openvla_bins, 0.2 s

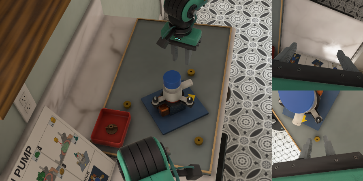R 143 -102 1132, 11 62 78, -88 -30 36, 31. L 33 251 783, 11 61 78, -11 79 -61, 110. Base. Camera 980, -10 -61 -78

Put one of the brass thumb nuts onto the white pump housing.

144 129 154 120 81 69 72 128 127 128 128 128 128 255 128 128 128
